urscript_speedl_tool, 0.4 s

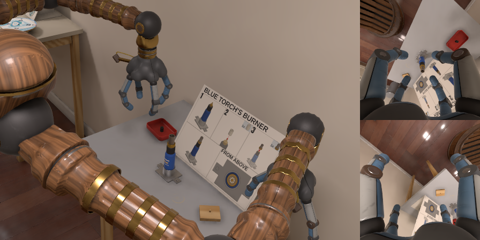R 332 840 794, 0 100 0, -62 0 79, 195, tips 0 -110 179, 109 0 179, 0 109 179, -109 0 179. L -51 808 1250, 1 100 0, -43 1 90, 90, tips 0 55 179, 55 0 179, 0 -55 179, -55 0 179. Base. Camera 1107, 5 57 82, 100 -8 0

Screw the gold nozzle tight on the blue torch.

speedl(in_tool([0.000, -0.001, 0.001, 0.00, 0.00, 0.00]), a=5) # right
rq_move(0) # right
set_thumb([0.000, 0.000, 0.000]) # right
set_index([0.000, 0.000, 0.000]) # right
set_middle([0.000, 0.000, 0.000]) # right
set_ring([0.000, 0.000, 0.000]) # right
speedl(in_tool([0.016, 0.013, 0.000, 0.00, 0.00, -0.03]), a=5) # left
rq_move(137) # left
set_thumb([0.000, 0.000, 0.000]) # left
set_index([0.000, 0.000, 0.000]) # left
set_middle([0.000, 0.000, 0.000]) # left
set_ring([0.000, 0.000, 0.000]) # left
set_base([0.000, 0.000, 0.000])
